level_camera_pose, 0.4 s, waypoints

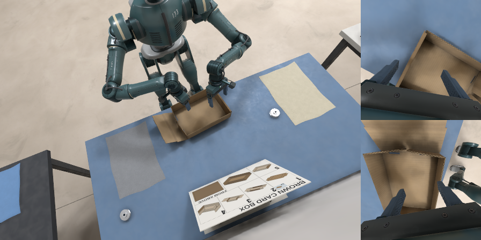R -84 877 501, 16 99 -3, -66 12 74, 75. L 105 892 528, 12 97 -21, -73 -5 -68, 100. Base. Camera 1776, -10 90 42, 99 11 0
R479719375516599497434512574075 L526723382512597479427495432100 B500500500

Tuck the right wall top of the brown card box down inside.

R467715363537593499420532551075 L520722381504600492461494408100
